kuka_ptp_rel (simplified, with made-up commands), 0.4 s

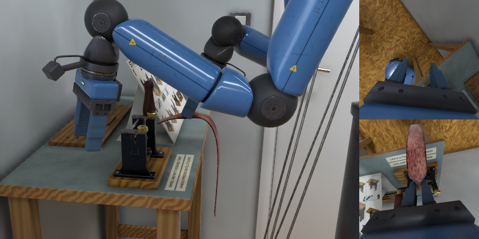R joints -38 -21 134 -17 -96 42, 339 -93 184, 40 -6 -91, 14 99 0, 17. L joints -3 13 108 0 -110 -145, 536 193 221, 21 -2 -98, 51 -85 12, 56. Torso joints 845. Base. Camera 362 943 514, 0 -95 -32, -100 0 1

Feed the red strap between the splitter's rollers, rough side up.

R: PTP_REL {A1 -1.28, A2 0.87, A3 -0.55, A4 -0.64, A5 -0.85, A6 0.87}
R: GRIP(15.9)
L: PTP_REL {A1 1.00, A2 -0.03, A3 -0.26, A4 0.58, A5 0.26, A6 -0.70}
SET_base({forward 0.2, left 1.2, turn_left -0.06})
